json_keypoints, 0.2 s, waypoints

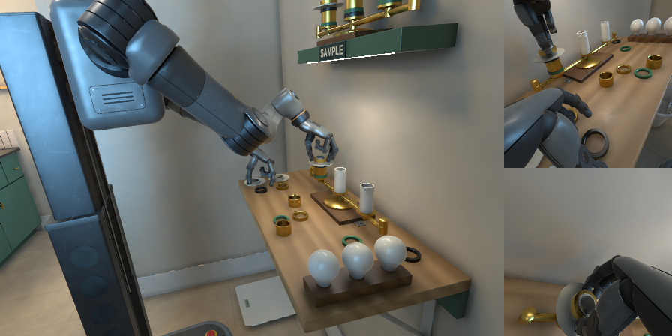R 605 37 125, 0 0 -100, 82 -58 0, 38, tips 14 19 123, 26 74 124, 6 73 124, -13 42 57. L 419 142 34, -27 -30 -91, -79 61 4, 47, tips 16 -3 123, 27 -89 124, 6 -44 75, -13 -40 66. Base. Camera 124 -769 421, 27 91 -33, 95 -31 -9
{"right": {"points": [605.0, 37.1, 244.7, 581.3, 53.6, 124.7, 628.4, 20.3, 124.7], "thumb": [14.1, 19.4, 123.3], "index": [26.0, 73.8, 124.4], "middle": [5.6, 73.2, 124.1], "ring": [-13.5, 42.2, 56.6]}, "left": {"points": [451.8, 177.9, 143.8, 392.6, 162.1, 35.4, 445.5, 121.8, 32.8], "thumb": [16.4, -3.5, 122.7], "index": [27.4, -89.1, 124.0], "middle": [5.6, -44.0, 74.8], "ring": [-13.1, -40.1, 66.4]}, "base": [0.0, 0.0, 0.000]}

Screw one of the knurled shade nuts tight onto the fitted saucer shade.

{"right": {"points": [605.4, 36.2, 246.4, 586.8, 48.8, 126.5, 623.1, 23.1, 126.4], "thumb": [13.1, 19.4, 123.3], "index": [26.0, 74.7, 124.4], "middle": [5.6, 74.2, 124.1], "ring": [-13.4, 42.1, 56.7]}, "left": {"points": [450.8, 177.0, 144.0, 392.6, 161.3, 35.1, 445.4, 121.5, 32.7], "thumb": [16.5, -3.3, 122.7], "index": [27.0, -88.2, 123.9], "middle": [5.6, -44.1, 74.9], "ring": [-13.1, -40.1, 66.6]}, "base": [0.0, 0.0, 0.001]}
